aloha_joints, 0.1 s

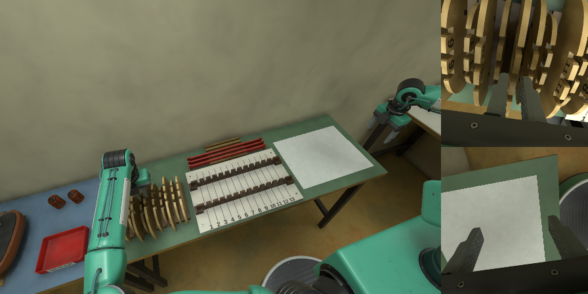R joints 132 71 -124 113 -76 91 -52, 493 -411 981, 0 0 -100, -100 1 0, 82. L joints 109 74 -104 83 95 -95 8, 565 593 953, 0 0 -100, -1 -100 0, 16. Torso joints 529. Base. Camera 106 392 1646, 63 -17 -76, -31 -95 -5
[1.903, 1.287, -1.810, 1.446, 1.649, -1.661, 0.141, 0.15, 2.306, 1.238, -2.164, 1.965, -1.323, 1.590, -0.901, 0.75, 0.529, 0.000, 0.000, 0.000]

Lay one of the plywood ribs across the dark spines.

[1.870, 1.291, -1.814, 1.451, 1.644, -1.624, 0.142, 0.15, 2.306, 1.238, -2.164, 1.965, -1.323, 1.590, -0.901, 0.75, 0.529, 0.000, 0.000, 0.000]
